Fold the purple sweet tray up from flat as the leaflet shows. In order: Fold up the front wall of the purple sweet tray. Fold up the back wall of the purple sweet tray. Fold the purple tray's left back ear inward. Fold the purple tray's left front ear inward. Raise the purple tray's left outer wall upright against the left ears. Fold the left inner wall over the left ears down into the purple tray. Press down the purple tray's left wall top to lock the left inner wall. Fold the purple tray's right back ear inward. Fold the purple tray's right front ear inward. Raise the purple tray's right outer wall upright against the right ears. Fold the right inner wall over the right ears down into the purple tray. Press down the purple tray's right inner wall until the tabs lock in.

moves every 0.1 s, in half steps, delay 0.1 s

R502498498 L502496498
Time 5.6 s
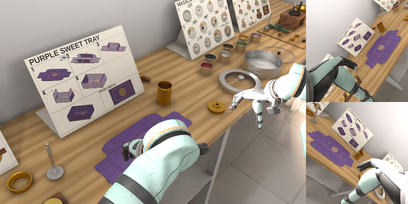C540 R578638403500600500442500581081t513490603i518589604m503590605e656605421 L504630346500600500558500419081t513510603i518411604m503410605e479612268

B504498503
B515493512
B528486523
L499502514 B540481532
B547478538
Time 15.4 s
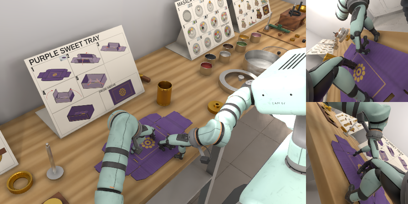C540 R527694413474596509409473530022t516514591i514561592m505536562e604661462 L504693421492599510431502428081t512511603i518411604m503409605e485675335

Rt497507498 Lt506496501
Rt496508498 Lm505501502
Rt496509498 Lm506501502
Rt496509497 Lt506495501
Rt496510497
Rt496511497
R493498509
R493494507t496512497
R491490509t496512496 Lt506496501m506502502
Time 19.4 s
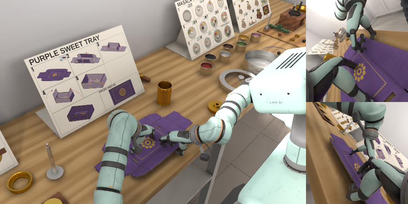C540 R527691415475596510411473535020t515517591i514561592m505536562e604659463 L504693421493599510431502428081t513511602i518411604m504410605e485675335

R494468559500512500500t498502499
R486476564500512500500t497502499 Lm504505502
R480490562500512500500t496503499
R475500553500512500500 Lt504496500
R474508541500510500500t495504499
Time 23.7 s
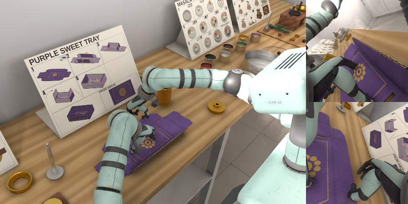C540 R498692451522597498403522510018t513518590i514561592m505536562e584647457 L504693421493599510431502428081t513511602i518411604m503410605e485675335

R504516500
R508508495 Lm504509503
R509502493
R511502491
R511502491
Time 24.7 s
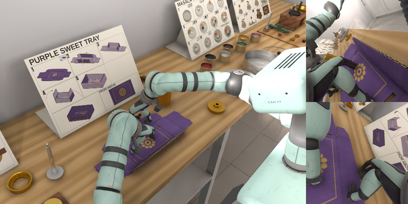C540 R501695450522598497403522511021t513518590i513566592m505536562e587649459 L504693421493599510431502428081t514511602i518411604m504410605e485675335

Ri501491499
Ri501490499
hold
Ri501489498 Lm502510503
Ri502489498
Ri502488498
Ri502488497
Ri502487497
R504500496
R504496496i502487497
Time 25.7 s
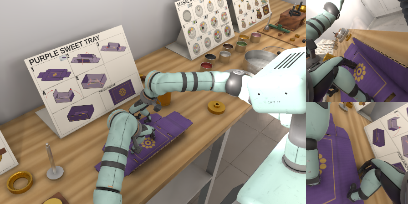C540 R501695450522598497403522511019t513518590i513564592m505536562e587649458 L504693421493599510431502428081t514511602i518411604m504410605e485675335

R505490493i502487496 Lt503492502
R505486493
R507484493 Lm500511504
R507484491i502487495 Lt502492502
R507482489
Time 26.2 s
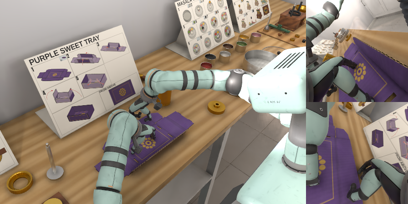C540 R501692450522597497403522511019t513518590i513562593m505536562e587647459 L504693421493599510430503428081t514512602i518411604m505410605e485675335

R509480489i503487494
Lm499510503
R505496491i503487494
Lm498510503
hold
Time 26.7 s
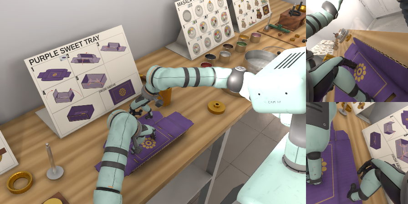C540 R502688449522598497403522511018t513518590i514561591m505536562e587645459 L504693421494599510430503428081t513511602i518411604m505410606e485675335

Lm498510502
Ri502490497
hold
hold
Ri501491498
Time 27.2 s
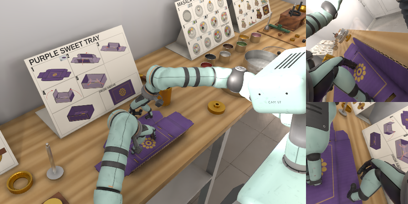C540 R502688449522598497403522511017t513518590i514559590m505536562e587645459 L504693421493599510430502429081t513512602i518411604m504410605e485675335

hold
R506504495i501492499 Lm498510503
R507502493
R515492488500500498500i501492499 Lt502493501
R524482483500504498500
R527480489497510492500
R526484499494518484500
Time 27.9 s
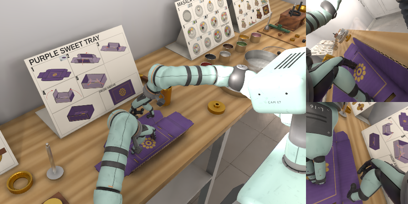C540 R504685447522598497403522513018t513518590i514562591m505536562e589643461 L504693421493599510430502429081t513511602i518411604m504410605e485675335

R521478510494524483500i500500501
R520474514494528483500i499507502
R522474514494530483500 Lt504494501
R521474512494528483500i499505500
R517478510494522484500
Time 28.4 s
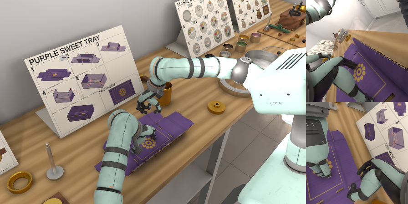C540 R511679448534593485413537533017t513518590i514559591m506536562e589635461 L504693421493599510430502429081t512511602i518411604m503410605e485675335

R513486509497516486500i500501500
R507492505497510492500 Lm499511502
hold
R500500504500500500500
Lm499511503
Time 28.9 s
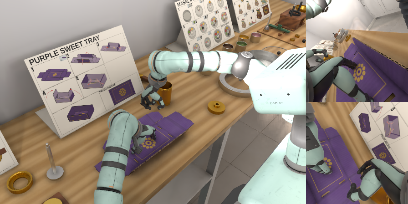C540 R514675449540589477422546543018t513518590i514561591m506536562e588631461 L505693421493599510430502429081t513511602i518411604m503410605e485675335

R498500502
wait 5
Lt504493501
Lt504493502
hold
Rt501497504i499506503m499501503 Lm499512504
Rt501485510i499520506m499507516 Lt504492502
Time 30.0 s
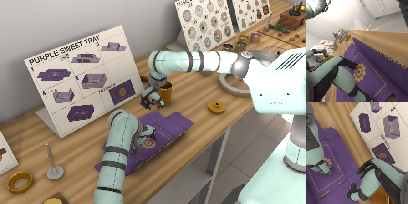C540 R514675449540589478422545543018t513518591i514561592m505536563e588631461 L505693421493599510430502429081t513512602i518411604m503410605e485675335

Rt500470510i502536503m498534533
Rt499459498i504541495m498562527 Lm500511503
Rt498465490i505528492m496561512
Ri503514493m502538498
Rt500492493m502520493
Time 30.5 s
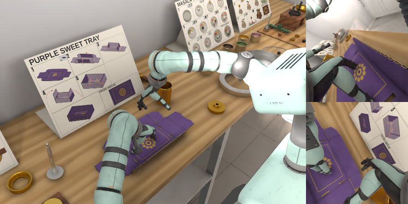C540 R514675449540589478422545543081t513474594i517607591m501597596e588631461 L504693421493599510430503429081t513511602i518411604m504410606e485675335

Rt500497496m502510496 Lt504493501
Ri500501500 Lm499511502
hold
hold
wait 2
R496524500497504494500
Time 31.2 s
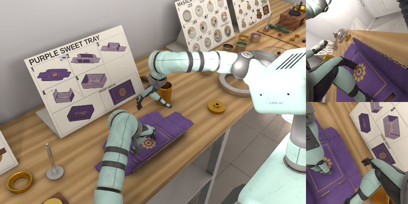C540 R514675449540589478422545543081t513469589i518610590m503611591e588631461 L504693421493599510430502429081t513511602i518411604m504410605e485675335

R492546501495506490500
R492550499497508492500
R496546498500510498500
R505530491
R512510485500504502500
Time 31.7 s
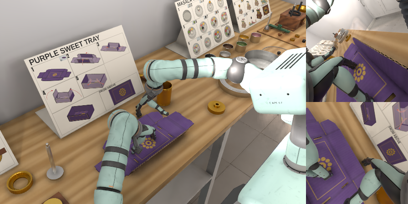C540 R513686448542587473427550547081t513469589i518610590m503611591e585635459 L504693421493599510430502429081t513511602i518411604m504410605e485675335

R513492487503508506500
R511480487505510510500
R514476482509510513500
R519478474512512515500i500498501
R525482467514514517500
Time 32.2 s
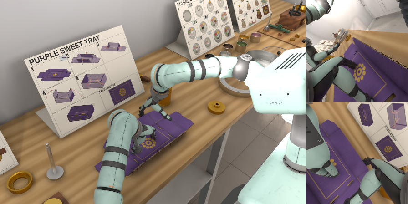C540 R516684443534591475428542555081t513469589i518612588m503611591e590633462 L504693421493599510430502429081t513511602i518411604m504410605e485675335

R530488461514512517500i501496503
R534500456512512515500i501495504
R536510456511512513500
R532518462511508511500i500494505m500498501
R527522471509502509500i500494505m500497502
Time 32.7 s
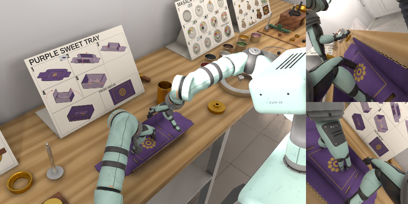C540 R524682433516598485430522568081t513469589i518612588m503613590e596628464 L504693421493599510430502429081t513511602i518411604m504410605e485675335

R516518484507500507500i500494504m500496502 Lm499511503
R504512498505500506500
R490508515504498504500
R479508528 Lt504493502
R481512526502500500500
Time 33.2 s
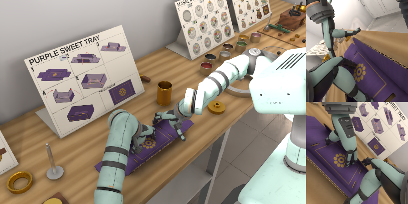C540 R526686430507599492429511570081t513469589i518608591m503610591e597629465 L504693421493599510430502429081t513511602i518411604m503410605e485675335

R488516515500500498500i500498502
R487514513493500493500i500498501 Lt504492502
R484510518489500489500i500499501m500501499
R482512520489500487500
R482516520489500489500i500501500
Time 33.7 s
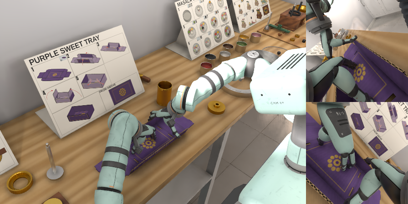C540 R522688435511599489430516569081t513468588i518607591m503609591e596632464 L505693421493599510430502429081t513511602i518411604m503410605e485675335

R486518516493500493500m500501500
R491522511t500501501 Lt504493501
hold
Ri499500500
Ri499500500
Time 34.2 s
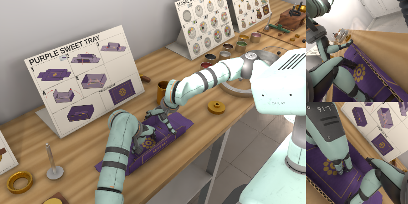C540 R519689437518597482431525568081t513468588i518609590m503611591e594633463 L505693421493599510430502429081t512511602i518411604m503410605e485675335

Ri500499500 Lt505494501m500511503
Rt501502502i501499500
hold
hold
hold
Lm501511503
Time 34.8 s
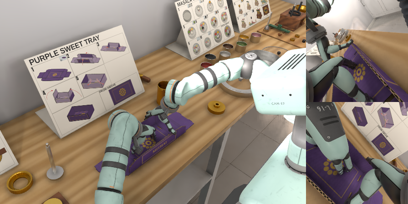C540 R519689437518597482431526568081t513468588i518610589m503611591e594633464 L505693421493599510430502429081t512511602i518411604m503410605e485675335

Rt501502503
Ri501500501
hold
Rt500503503i500499502
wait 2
R500518504
Rt501503504i500498502 Lm500512503
Ri500497502
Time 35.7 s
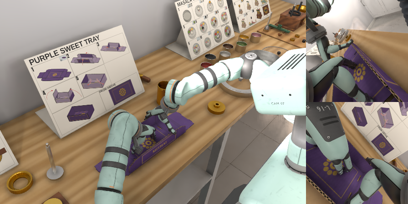C540 R519689437518597482431525568081t513468588i518611589m503611591e594633464 L504693421493599510430502429081t513511602i518411604m503410605e485675335

hold
L496512502
Rt501504504 L496484502
L494450501494498503500
Rt500504504i500499500 L494416497t498503501m500501500e480446516
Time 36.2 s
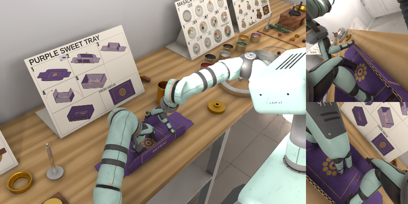C540 R519689438519596481431526568081t513468588i518609591m503611591e594633464 L504690421493599508430501428078t516506603i518411604m503419608e484674335

R504516498504502504500 L478420484494500501500t496505501m500492498
L449450469490500501500m500490497
Rt500504504i500500501 L423476460486498501500
Ri500500501 L415488457486498501500t499501500
L413492459486498501500
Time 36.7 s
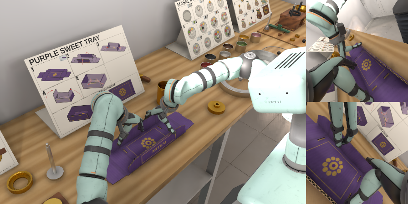C540 R519689438518596481432527568081t513468589i518610590m503611591e594633464 L491676414491600500431494428081t513510603i518411604m503411605e477660334

Ri500499500 L413494461484498502500
L415504473486498501500
L415518497
Rt501505504 L433540509
L467560507e516534518
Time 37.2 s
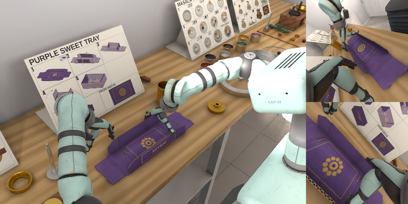C540 R519689438519596481432527568081t513468589i518610589m503611591e594633464 L467678407491599490432487428081t513510603i518411604m503411605e474653331

Ri499500501 L497556492
R504516500 L521532474
L537510466
Rt500505505 L547502471
L551500485
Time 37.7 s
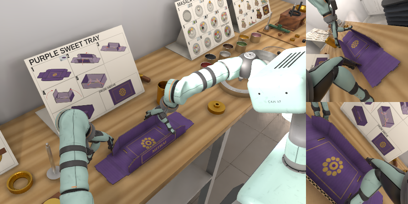C540 R519689437519596481432527568081t513468588i517610590m503611591e594633464 L470687402490599491432486428081t513510603i517411604m503411605e475661326

L550500499
L545500511
Rt501506506 L541498526m501499500
Ri501500500 L532498535
Ri501500499 L520498542m500498500
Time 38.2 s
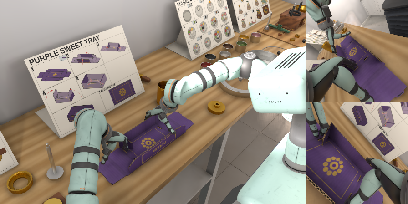C540 R519689437519596481432527568081t512468588i517610590m503611591e594633464 L482687404490599490432486428081t513510603i518411604m504411605e476663325

L510498537m500498500
L503500526
L499500506
L498498484
L490492465
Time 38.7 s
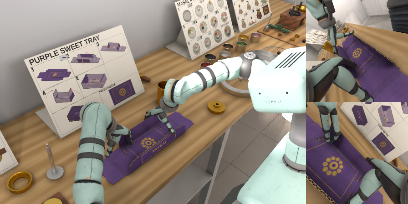C540 R519689438519596480432527568081t513468589i518610589m503611591e594633463 L484687410490599490432486428081t513510603i518411604m504410605e478662332

L475484454
Ri499499501 L477472448m499500500
L494460440e485484451
Rt501507506 L515456434m500501500e486484445
L535464432
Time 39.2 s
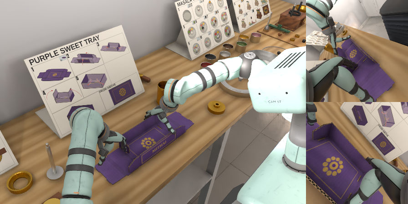C540 R519689437519596480432527568081t513468589i517610589m503611591e594633464 L480680396490599491432487428081t513510603i518411604m503409605e474660320

L549484431
Ri500500501 L553504432
L541528450
L520552478
L496552502e514542501
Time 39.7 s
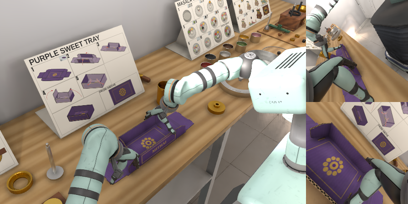C540 R519689437519596480432527568081t513468589i517611590m503611591e594633464 L492682380490599491432486428081t513510603i518411604m504410605e473659302

L476528519
Ri501498501 L469508531
L472500541
L483498548m499500500
L500496556
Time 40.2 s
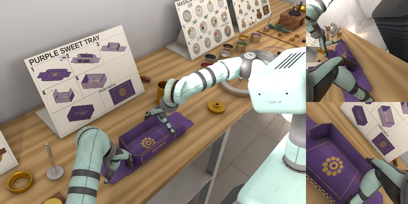C540 R519689437519596481432527568081t513468589i518609590m503611591e594633464 L485688387491599490432486428081t513510603i518411604m505411606e474664307

L518496554m498499500
L533498543
Rt501508506i500501500 L541498528m499497499
L540498516e508512521
L533498509
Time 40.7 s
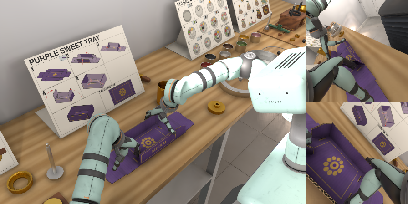C540 R519689437519596480432527568081t513468588i518610590m503611591e594633464 L492687398490599490432486428081t513510603i517412605m503410605e475664319

Ri500499500 L524498502m501500500
L508498499i501498499
L486498501
L469496495
Ri499499501 L456492482i501498499
